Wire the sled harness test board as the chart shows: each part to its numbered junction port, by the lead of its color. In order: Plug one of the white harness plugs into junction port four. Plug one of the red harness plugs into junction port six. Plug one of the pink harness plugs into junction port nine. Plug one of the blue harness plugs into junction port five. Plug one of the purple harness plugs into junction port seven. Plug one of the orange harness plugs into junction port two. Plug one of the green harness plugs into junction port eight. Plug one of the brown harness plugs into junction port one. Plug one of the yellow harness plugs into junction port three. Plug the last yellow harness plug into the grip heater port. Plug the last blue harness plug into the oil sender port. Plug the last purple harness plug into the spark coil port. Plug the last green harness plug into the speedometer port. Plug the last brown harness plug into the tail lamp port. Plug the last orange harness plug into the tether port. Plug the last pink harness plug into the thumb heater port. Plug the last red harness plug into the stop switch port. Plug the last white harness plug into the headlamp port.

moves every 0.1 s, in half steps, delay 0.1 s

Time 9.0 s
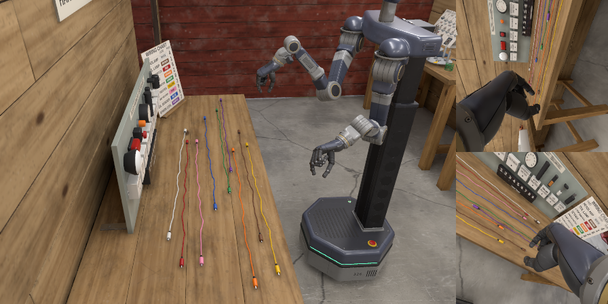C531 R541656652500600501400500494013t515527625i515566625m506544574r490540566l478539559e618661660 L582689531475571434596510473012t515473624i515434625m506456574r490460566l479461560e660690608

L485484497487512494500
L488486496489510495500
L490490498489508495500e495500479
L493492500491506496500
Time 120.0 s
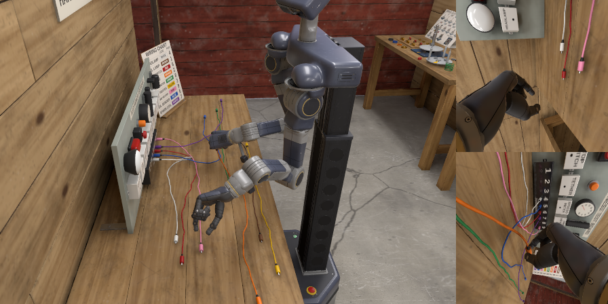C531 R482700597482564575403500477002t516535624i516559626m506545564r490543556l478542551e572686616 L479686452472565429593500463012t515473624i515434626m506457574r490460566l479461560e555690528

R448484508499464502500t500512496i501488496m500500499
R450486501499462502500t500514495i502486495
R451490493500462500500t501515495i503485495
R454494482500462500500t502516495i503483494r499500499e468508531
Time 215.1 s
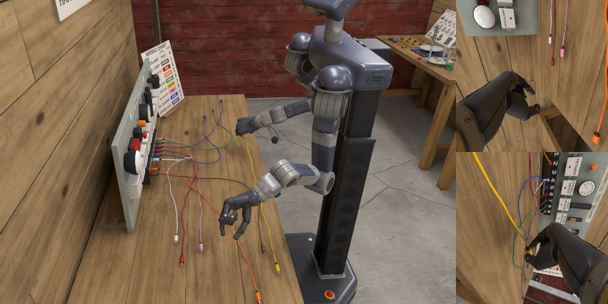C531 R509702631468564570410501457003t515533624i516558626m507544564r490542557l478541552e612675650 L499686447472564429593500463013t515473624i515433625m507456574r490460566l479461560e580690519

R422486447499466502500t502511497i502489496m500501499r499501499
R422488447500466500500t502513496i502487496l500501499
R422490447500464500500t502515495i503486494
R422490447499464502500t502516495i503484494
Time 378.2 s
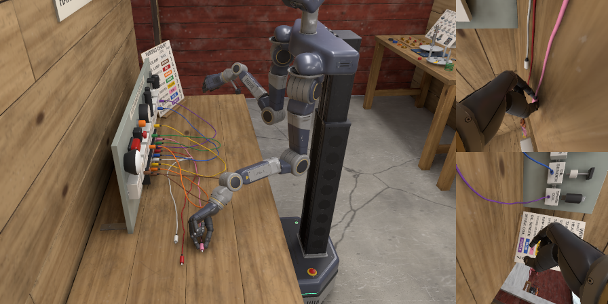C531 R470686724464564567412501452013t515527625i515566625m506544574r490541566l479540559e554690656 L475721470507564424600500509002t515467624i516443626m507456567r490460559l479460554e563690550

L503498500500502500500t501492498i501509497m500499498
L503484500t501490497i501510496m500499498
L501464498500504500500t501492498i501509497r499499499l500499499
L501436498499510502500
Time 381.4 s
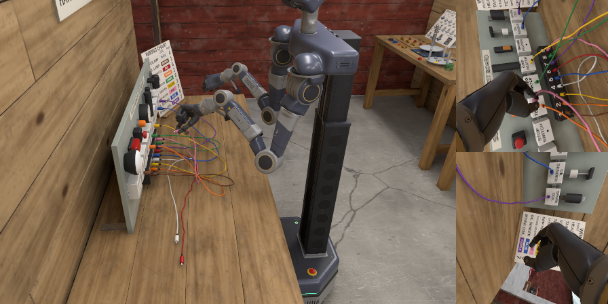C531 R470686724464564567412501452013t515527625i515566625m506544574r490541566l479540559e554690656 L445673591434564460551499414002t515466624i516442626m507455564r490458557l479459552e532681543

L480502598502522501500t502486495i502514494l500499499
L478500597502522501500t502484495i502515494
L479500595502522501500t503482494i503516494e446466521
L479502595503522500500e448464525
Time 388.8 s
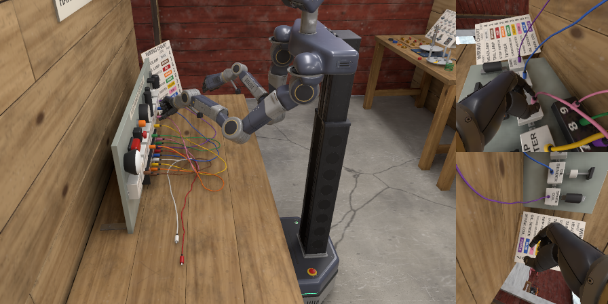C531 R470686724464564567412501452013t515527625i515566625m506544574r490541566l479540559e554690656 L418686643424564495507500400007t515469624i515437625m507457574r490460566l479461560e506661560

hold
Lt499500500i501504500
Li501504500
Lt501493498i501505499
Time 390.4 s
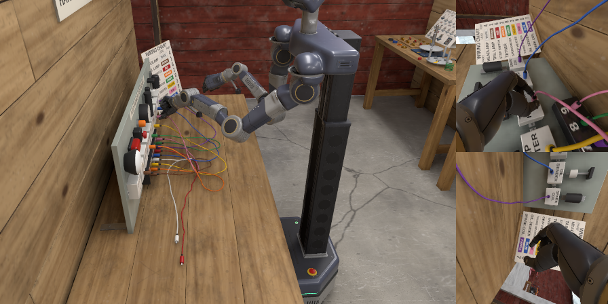C531 R470686724464564567412501452013t515527625i515566625m506544574r490541566l479540559e554690656 L418686643424565495507500400000t517464624i516442625m507456565r491459557l479460552e506660561

L490496493t501469485i506530484m500499498l500499499
L489498492t501468484r499499499
L487496491r500499499
L484496488
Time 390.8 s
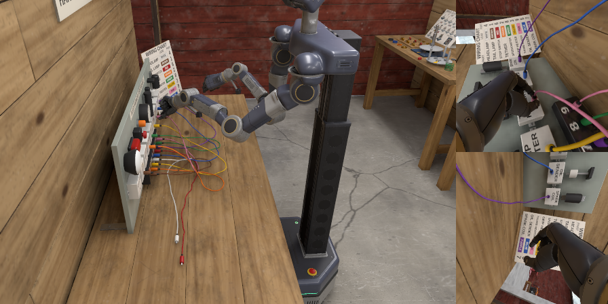C531 R470686724463564567412501452013t515527625i515566625m506544574r490541566l479540559e554690656 L417686643424565495507500400000t517464624i516442625m507455563r490458556l478459551e506660561

L480496486
L478496487
L478496487
L482494487
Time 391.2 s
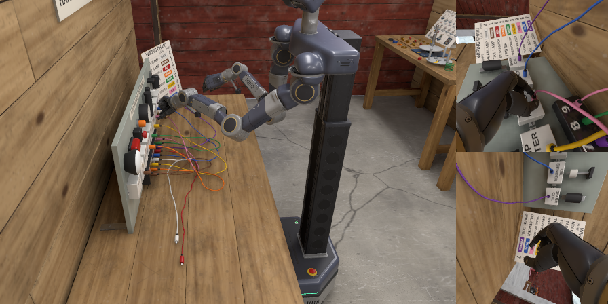C531 R470686724464564567412501452013t515527625i515566625m506544574r490541566l479540559e553690656 L416686643424565495506500400000t518463624i516442625m507455563r490458556l478459551e505659561

hold
Lt502469484r500499500
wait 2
L493496493
L501498498t500476490i504524489
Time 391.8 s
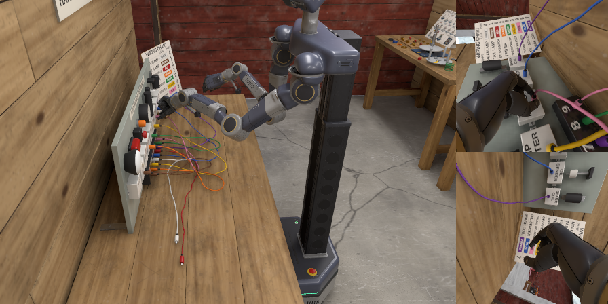C531 R470686724463564567412501452013t515527625i515566625m506544574r490541566l479540559e554690656 L416686642424565495506500400000t518463623i516441625m507455563r490457556l478459551e505659561

L503498500t500491497i501509497
Lt501500500i500499500
Lt501501500i500498500
Lt501503500i500497500
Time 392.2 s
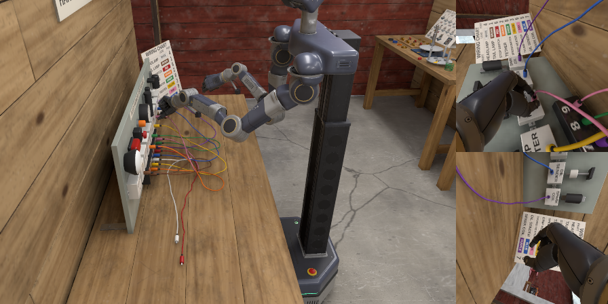C531 R469686724464564567412501452013t515527625i515566625m506544574r490541566l479540559e554690656 L416686643424564495507500400002t518465624i516440625m507455563r490457556l478459551e505659561

Li500497500
Lt500502499
Lt499503500i500499500m500500502r500501501l500501501
L504496498t498503500i499500500m500501505r500500503l500501504
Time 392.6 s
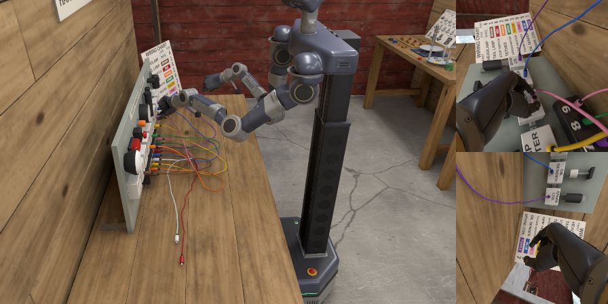C531 R469686724464564567412501452013t515527625i515566625m506544574r490541566l479540559e554690656 L416686643424564494507500400006t518467624i516437625m507455563r490457556l478459551e505659561

L511480498t497502501i499500500m500502507r500502506l500501503
L518464498t498502500i499498500m499501506r500501503l501501506
L516468499m499499504r500503504
L508484499t499502500m499499503r500502503l501501504
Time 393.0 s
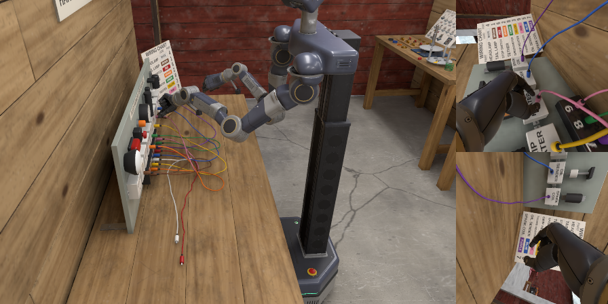C531 R470686724464564567412501452013t515527625i515566625m506544574r490541566l479540559e554690656 L418681643424564495507500400009t516470624i515436625m506457570r490459561l479460556e505659560

L504494498m500500502l500500502
Lm500500502r500500502l500500501
Lm500500502
Lm500500502r500500502
L508496499t500501500i500499500r500499501
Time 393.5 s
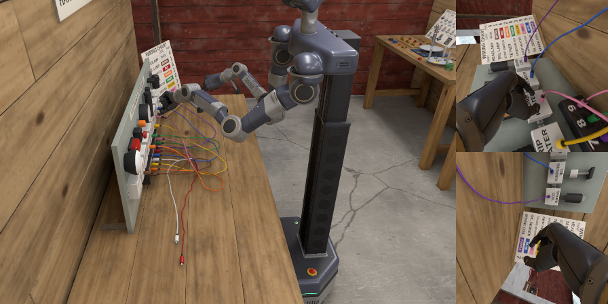C531 R470686724464564567412501452013t515527625i515566625m506544574r490541566l479540559e554690656 L419680643424564494507500400011t515472624i515434625m506456573r490460565l479461559e505659560

L532486500500494500500r500499501
L557476496500486500500
L562474478500482500500
L557480454500480500500
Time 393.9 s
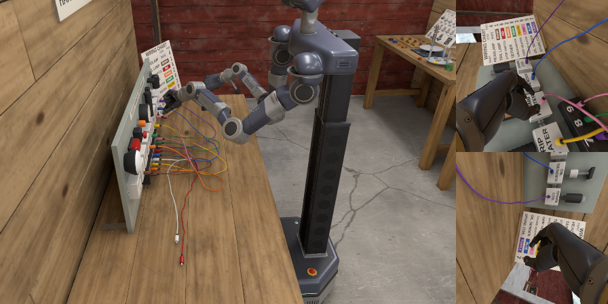C531 R470686724464564567412501452013t515527625i515566625m506544574r490541566l479540559e554690656 L427676642424564490514500401013t515473624i515433625m506456574r490460566l479461559e509664559

L543490428500478500500
L530500409500478500500
L524504400498478499500e539534454
L524504397498478499500e541530456
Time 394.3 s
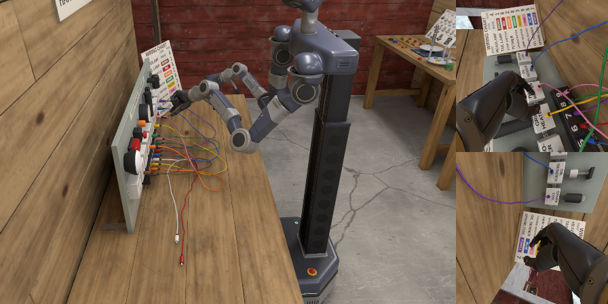C531 R470686724464564567412501452013t515527625i515566625m506544574r490541566l479540559e554690656 L435675625427564478529501404013t515473624i515433625m506456574r490460566l479461559e518672550

L523504398498478499500
L523504398500478500500
L524504397500478500500
L524506397498478499500
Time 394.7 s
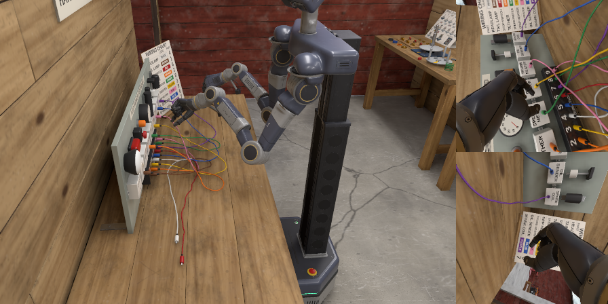C531 R470686724464564567412501452013t515527625i515566625m506544574r490541566l479540559e554690656 L440676603431565467544501410013t515473624i515433625m506456574r490460566l479461559e530680543

L523506398497480500500
L523506398497480500500
L523504398498478499500
L523504398500478500500
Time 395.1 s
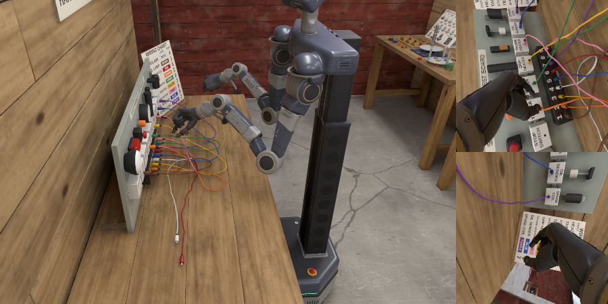C531 R470686724464564567412501452013t515527625i515566625m506544574r490541566l479540559e554690656 L445677580437564456557500418013t515473624i515433625m506456574r490460566l479461559e543685541

L523504398500478500500
L521504400498478499500
L521508400498478499500
L520510399500478500500
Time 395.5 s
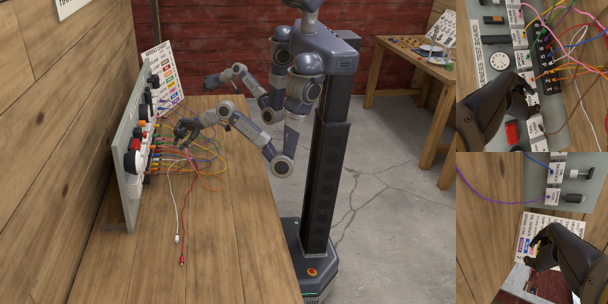C531 R470686724464564567412501452013t515527625i515566625m506544574r490541566l479540559e554690656 L450678557445564447570500429013t515473624i515433625m506456574r490460566l479461559e554688543

L516514401500480500500
L513518402500480500500
L511520400500478500500
L511520400500478500500
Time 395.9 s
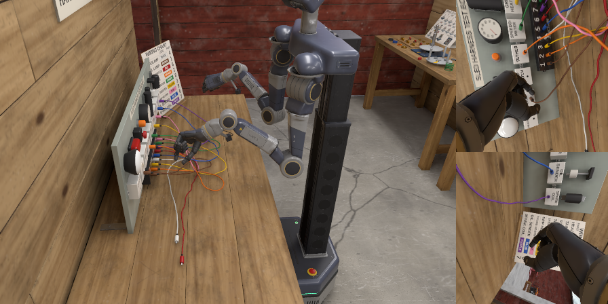C531 R470686724464564567412501452013t515527625i515566625m506544574r490541566l479540559e554690656 L453682535455565439580500441013t515473624i515433625m506456574r490460566l479461559e560689546

L511522400498480499500
L510522399497480500500
L510522399499478502500
L511520400500478500500e497498480
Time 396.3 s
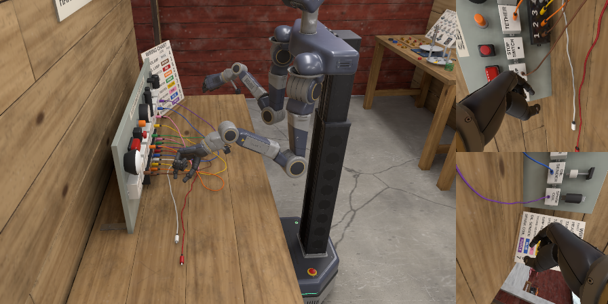C531 R470686724464564567412501452013t515527625i515566625m506544574r490541566l479540559e554690656 L455687512465564432589500454013t515473624i515433625m506456574r490460566l479461559e561689546

L510520402500480500500
L511520400500480500500
L511520400500480500500
L510520399499480502500
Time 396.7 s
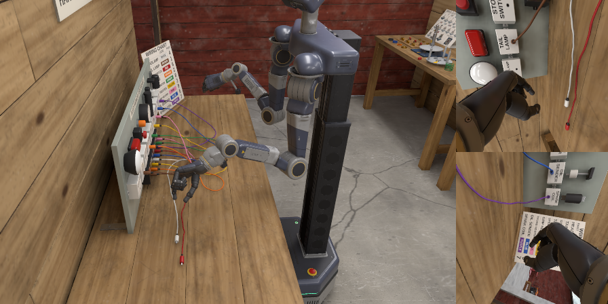C531 R470686724464564567412501452013t515527625i515566625m506544574r490541566l479540559e553690656 L458692490476565428595500469013t515473624i515433625m506456574r490460566l479461559e559688540

L510520402499480502500
L510522402500478500500
L510524406500478500500
L508526415499480502500
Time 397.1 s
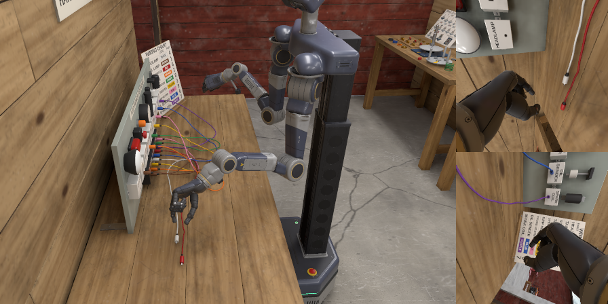C531 R470686724464564567412501452013t515527625i515566625m506544574r490541566l479540559e553690656 L460697467489565425599500485013t515473624i515433625m506456574r490460566l479461559e555686534

L507538439499480502500
L503550465500480500500
L499552487500484500500
L500546497497486500500
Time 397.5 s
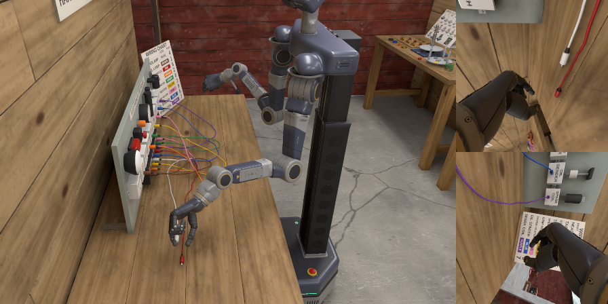C531 R470686724464564567412501452013t515527625i515566625m506544574r490541566l479540559e554690656 L461707455500565424600500500013t515473624i515433625m506456574r490460566l479461559e551685532

L502528501
L500510503500498500500
hold
L502500501
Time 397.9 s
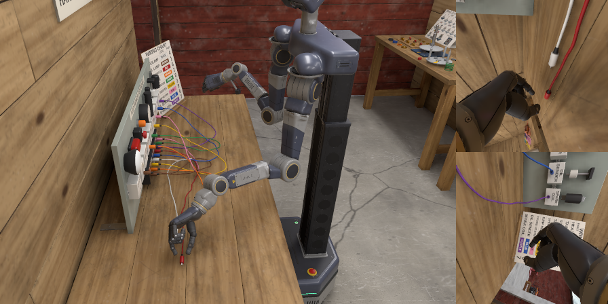C531 R470686724464564567412501452013t515527625i515566625m506544574r490541566l479540559e554690656 L461712455504565424600500505013t515473624i515433625m506456574r490460566l479461559e551685533

hold
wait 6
L502512504500498500500
L501526506
L499530504500498500500
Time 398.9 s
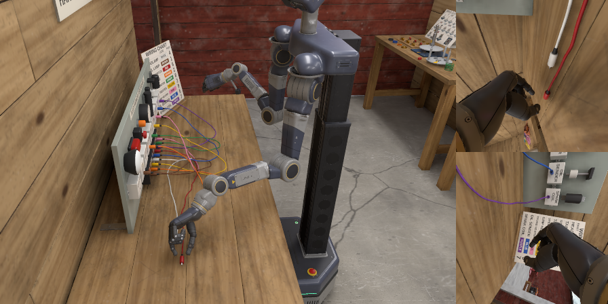C531 R470686724464564567412501452013t515527625i515566625m506544574r490541566l479540559e554690656 L461714455505565424600500506013t515473624i515433625m506456574r490460566l479461559e551685534

L500526503
L502522501
L502514501
L502506501
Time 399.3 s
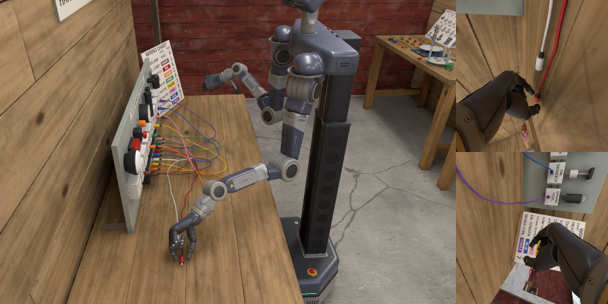C531 R470686724464564567412501452013t515527625i515566625m506544574r490541566l479540559e554690656 L461720456505565424600500507013t515473624i515433625m506456574r490460566l479461559e551685534

L502502501
hold
Lt500496500i500503500
Lt500495500i500504500
Li500504500
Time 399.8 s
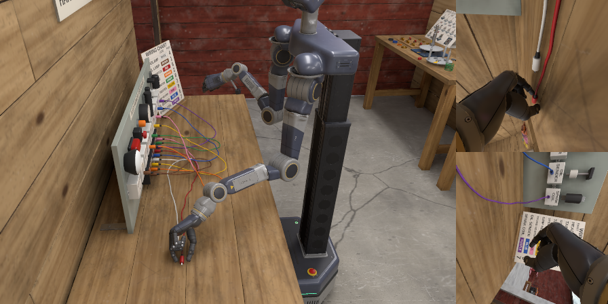C531 R470686724464564567412501452013t515527625i515566625m506544574r490541566l479540559e554690656 L461721456505565424600500507011t515472624i515434625m506456574r490460566l479461559e551685534

Lt500496500i500505500
Lt500496500i500505500
Li500505500
Lt500496500i501506500
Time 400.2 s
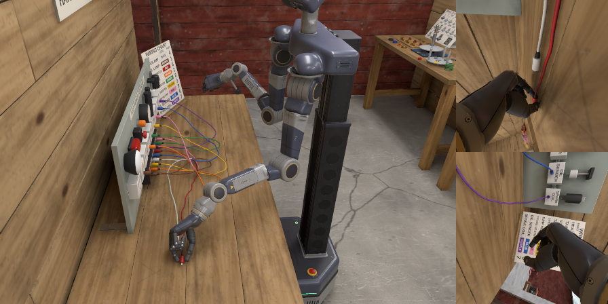C531 R470686724464564567412501452013t515527625i515566625m506544574r490541566l479540559e554690656 L460721456505565424600500506004t515466624i515439626m506456574r490460566l479461559e551685534

Lt500499500i500503499
Lt501494498i501508497m500500499r500500499
Lt501488496i502513495m500500497r500500497l500500497
Lt501491497i501509497l501500497
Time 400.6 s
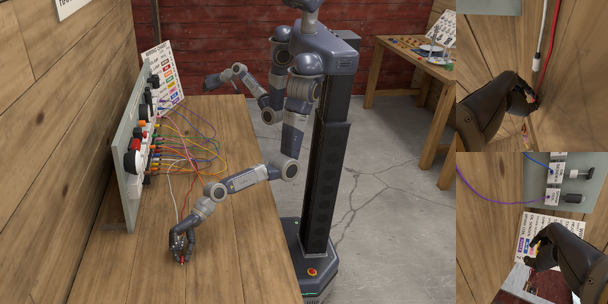C531 R470686724464564567412501452013t515527625i515566625m506544574r490541566l479540559e554690656 L461721456505565424600500506002t515466624i516441625m506456574r490460565l479461559e551685534

Lt501493498i501506498m500500497r500500497
Lt501494498m500500497r500500497l501499498
Lm500500497l500500498
Li501507498m500500497r500500497l500500498
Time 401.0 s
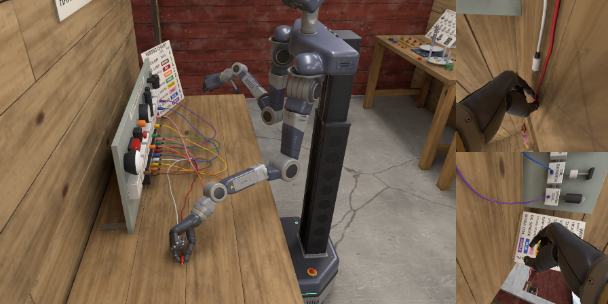C531 R470686724464564567412501452013t515527625i515566625m506544574r490541566l479540559e554690656 L461721456505565424600500507002t515465624i516441625m506456570r491460562l479460556e551685534

Lm500500497r499500497l500500498
hold
L502496501m500500497r500499498l500499498
L503482500500502500500
L503462500500506500500
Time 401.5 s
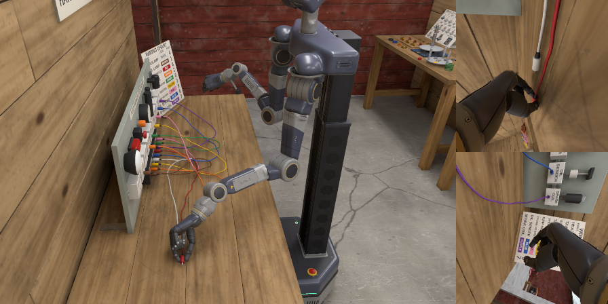C531 R470686724464564567412501452013t515527625i515566625m506544574r490541566l479540559e554690656 L461719456505565424600500506002t515466624i516441625m506456565r490459558l479459552e551685534

L503438500500516500500m500500499r499498499
L506416499499524502500
L507402500499528502500t501492498i501507498l500499500e517492468
L505400503500532500500t501491497i501509497m500499499l500499499
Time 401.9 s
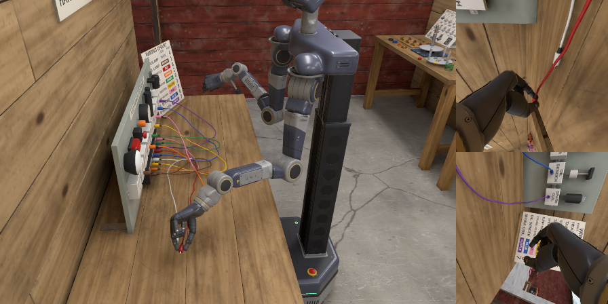C531 R470686724464564567412501452013t515527625i515566625m506544574r490541566l479540559e554690656 L461703456492564424599500490002t515466624i516441625m506456565r490457557l478459552e554685530

L502406514501534498500t501489497i502511497r500499499
L500418532500534500500t501488496i502512496m500499498
L497438559500534500500t501486496i502514495m500500499
L495454580500534500500t502485495i503515494
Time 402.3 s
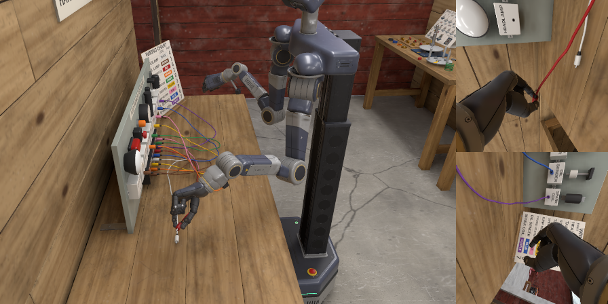C531 R470686724464564567412501452013t515527625i515566625m506544574r490541566l479540559e554690656 L460685463473564428593500464002t515465624i516441625m507455563r490457556l478458551e556683525

L494462591500534500500
L494466596501534498500
L491468596501532498500
L491468596502532501500
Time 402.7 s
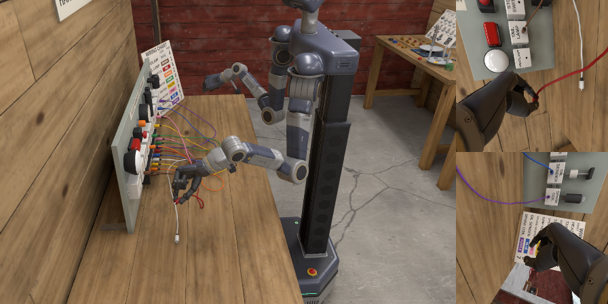C531 R470686724464564567412501452013t515527625i515566625m506544574r490541566l479540559e554690656 L457677484455564437581499442001t515465624i517442625m507455563r490457556l478458551e557684527

L491472596502534501500
L486478596501534498500
L479486595501534498500
L476494596500534500500t502487496i500512496e490496490
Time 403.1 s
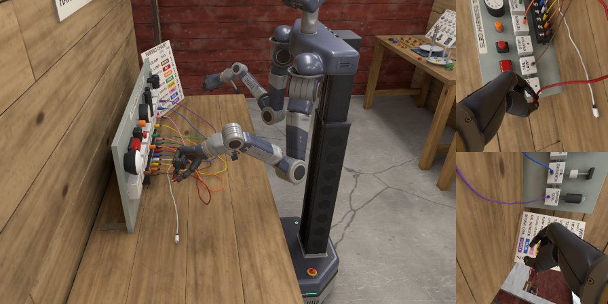C531 R470686724464564567412501452013t515527625i515566625m506544574r490541566l479540559e554690656 L453673506441564451563500423001t515465624i517442625m507455563r490457556l478458551e555684527

L472500595500534500500t502492498i499507498r500500499
L470504594502534501500t502493498i500506498
L472504595502534501500t502494498i501506498
L472504592500534500500r500500501
